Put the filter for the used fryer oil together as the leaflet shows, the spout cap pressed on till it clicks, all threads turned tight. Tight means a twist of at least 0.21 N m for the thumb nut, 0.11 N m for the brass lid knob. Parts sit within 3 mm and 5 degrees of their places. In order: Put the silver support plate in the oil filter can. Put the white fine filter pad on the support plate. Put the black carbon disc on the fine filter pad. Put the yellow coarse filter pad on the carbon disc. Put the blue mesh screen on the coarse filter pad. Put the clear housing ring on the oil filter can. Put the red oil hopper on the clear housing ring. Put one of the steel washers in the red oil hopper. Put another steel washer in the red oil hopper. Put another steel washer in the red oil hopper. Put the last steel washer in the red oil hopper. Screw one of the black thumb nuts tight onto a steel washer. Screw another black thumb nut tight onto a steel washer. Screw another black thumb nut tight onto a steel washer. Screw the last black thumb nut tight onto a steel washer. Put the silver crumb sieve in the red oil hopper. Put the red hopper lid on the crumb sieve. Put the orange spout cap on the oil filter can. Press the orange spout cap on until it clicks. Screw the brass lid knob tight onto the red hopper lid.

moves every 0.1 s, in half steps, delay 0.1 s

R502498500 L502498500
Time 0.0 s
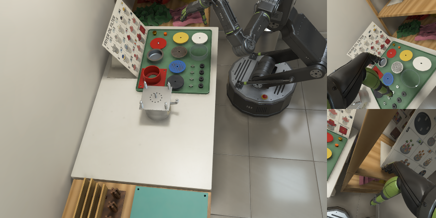C555 R548761678499600501411499546096t515488623i521606624m504606625r487607622l472604602e606725734 L515757572499600500589501454096t515512623i521394624m504394625r487393622l472396602e573764525

R512498501
R527498498
R546498496
R561498496e527472508 L503496503
R573498494e535462508
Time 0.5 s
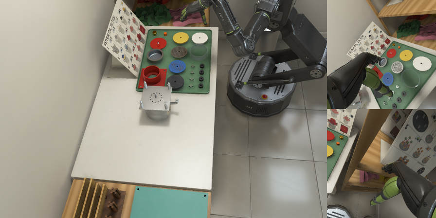C555 R555762677499600501411499546096t515488623i521606624m504606625r487607622l472604602e608724736 L515757572499600501589501454096t515512623i521394624m504394625r487393622l472396602e573764525

R582498492
R581498494e534470506
R571498496e539462501
R557498495e529470499
R542498497
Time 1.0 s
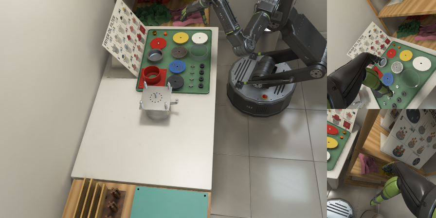C555 R574762675499600501411499546096t515488623i521606624m504606625r487607622l472604602e618715738 L515757572499600501589501454096t515512623i521394624m504394625r487393622l472396602e573764525

R525498500
R510498500
hold
hold
hold
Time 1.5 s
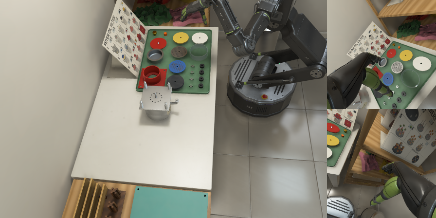C555 R579761675499600500411499546096t515488623i521606624m504606625r487607622l472604602e621713738 L515757572499600500589501454096t515512623i521394624m504394625r487393622l472396602e573764525

hold
hold
R501498502
hold
hold
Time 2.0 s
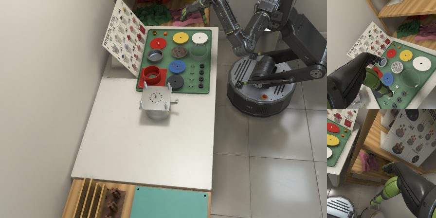C555 R579761675499600500411499546096t515488623i521606624m504606625r487607622l472604602e621713738 L515757572499600501589501454096t515512623i521394624m504394625r487393622l472396602e573764525

R501498502
R501492502e498492500 L501492502e500496500
R501480502e499480498 L501480502e500484500
R501468502e499468498 L501466502e500472500
R501458502e499460498 L500456500e500460500
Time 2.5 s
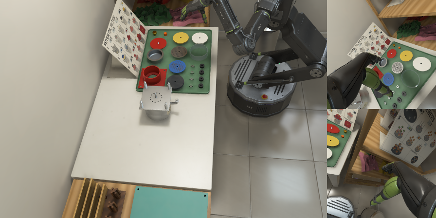C555 R579758675499600501411499546096t515488623i521606624m504606625r487607622l472604602e621711738 L515755572499600501589501454096t515512623i521394624m504394625r487393622l472396602e573762525

R500448502e500454498 L500448500e500450500
R500448502e501454496 L501446502e500450500
R501454502e500458498 L501452502e500456500
R501458502e499458498 L501456502e500460500
R502458500e499458498 L501458502e500462500
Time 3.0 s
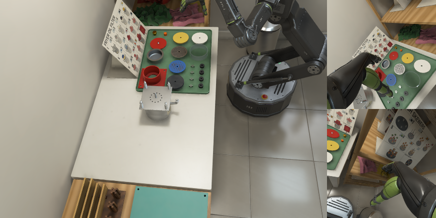C555 R579745675499600500411499546096t515488623i521606624m504606625r487607622l472604602e621699738 L515741572499600500589501454096t515512623i521394624m504394625r487393622l472396602e573749525

R502460500e499460498 L501460502e500464500
R501460502e499460498 L502460500e500464500
R501458502e498460500 L502456500e500462500
R503462503e496460499 L501460502e500464500
R504460501e497458497 L503458503e500462500
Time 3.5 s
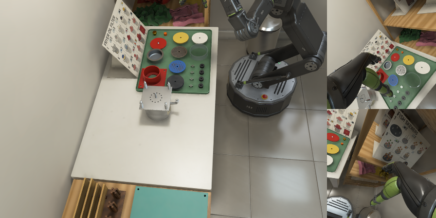C555 R579735675499600500411499546096t515488623i521606624m504606625r487607622l472604602e621688738 L515731572499600501589501454096t515512623i521394624m504394625r487393622l472396602e573738525

R502456500e499456498 L503456503e500460500
R502456500e499458498 L502456500e500460500
R501458502e499458498 L502458500e500462500
R501460502e499458498 L502458500e500462500
R504464501e497460497 L503462503e500468500
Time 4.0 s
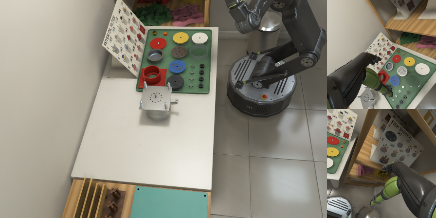C555 R579723675499600500411499546096t515488623i521606624m504606625r487607622l472604602e621677738 L515719572499600500589501454096t515512623i521394624m504394625r487393622l472396602e573727525

R504472501e494466499 L503472503e498478501
R502486500e496480499 L502484500
L502494500
R504498501
hold
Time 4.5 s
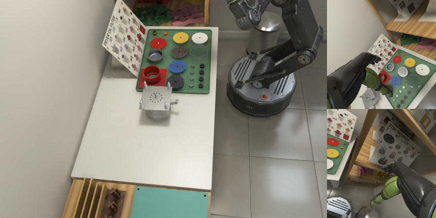C555 R578719675499600501411499546096t515488623i521606624m504606625r487607622l472604602e621670738 L514715572499600501589501454096t515512623i521394624m504394625r487393622l472396602e573722525

hold
hold
B500502501
B499508504
B498517508
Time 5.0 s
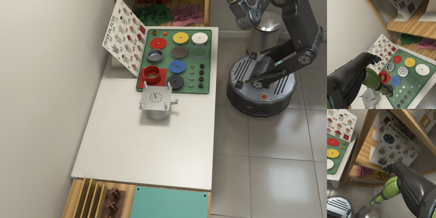C555 R579719675499600500411499545096t515488623i521606624m504606625r487607622l472604602e621670738 L515715572499600500589501454096t515512623i521394624m504394625r487393622l472396602e573722525

B497525512
B495533516
B494540520
B494545522
B493549524
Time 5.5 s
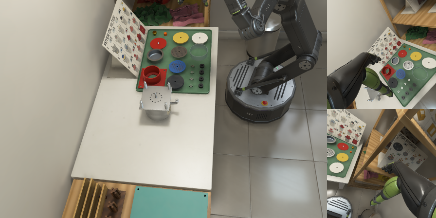C555 R571719654499600500408499540096t515488623i521606624m504606625r487607622l472604602e611670722 L513715548499600500591501460096t515512623i521394624m504394625r487393622l472396602e574722508

B492553526
B492555527
B492555527
B492555527
B492554526
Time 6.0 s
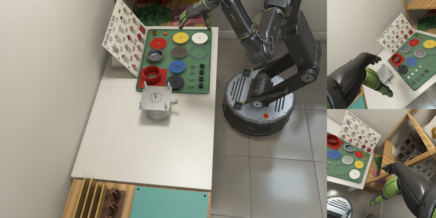C555 R561719618499600500405499531096t515488623i521606624m504606625r487607622l472604602e594670691 L514715506499600501595501469096t515512623i521394624m504394625r487393622l472396602e578722473

B493551525
B493546523
B494541520
B495535517
B496528514
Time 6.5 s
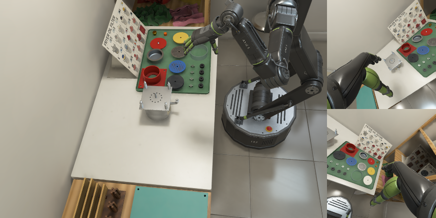C555 R555719585499600501403499522096t515488623i521606624m504606625r487607622l472604602e581670661 L518715470499600500597501477096t515512623i521394624m504394625r487393622l472396602e585722442

B497520510
B499513506
B500506503
B501505503
B502511506
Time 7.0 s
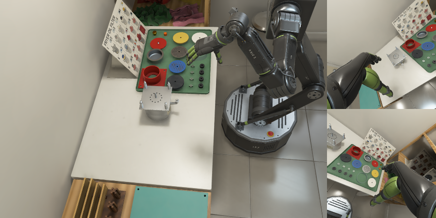C555 R554719575499600500402499520096t515488623i521606624m504606625r487607622l472604602e577670649 L520715459499600500598501480096t515512623i521394624m504394625r487393622l472396602e589721430

B503520510
B504529514
B505536517
B505543520
B506547523
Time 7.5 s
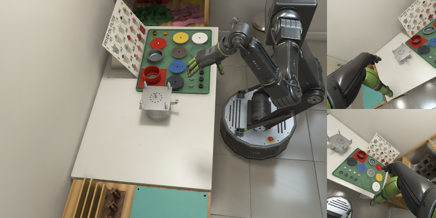C555 R548719558499600500401499515096t515488623i521606624m504606625r487607622l472604602e569670634 L520715440499600500599501485096t515512623i521394624m504394625r487393622l472396602e590722417

B507551525
B507553526
B507555526
B507556527
B507555527
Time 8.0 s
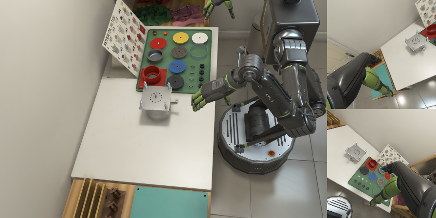C555 R540719523499600500400499505096t515488623i521606624m504606625r487607622l472604602e554670601 L524715403499600500600501495096t515512623i521394624m504394625r487393622l472396602e595722387

B506552526
B506549524
B506545522
B505539519
B504533516
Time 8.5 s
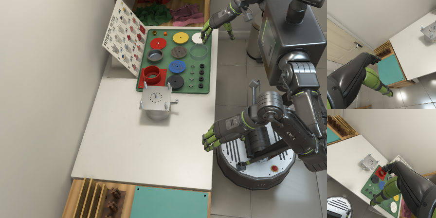C555 R536719488499600500400499496096t515488623i521606624m504606625r487607622l472604602e542670568 L531715367499600500600501504096t515512623i521394624m504394625r487393622l472396602e603722358

B504526513
B503518509
B502510505
hold
hold
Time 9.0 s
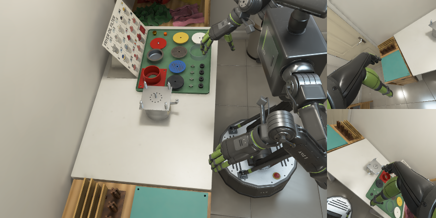C555 R535719474499600500400499492096t515488623i521606624m504606625r487607622l472604602e537670552 L534715353499600500600501507096t515512623i521394624m504394625r487393622l472396602e608721345

hold
hold
hold
hold
hold
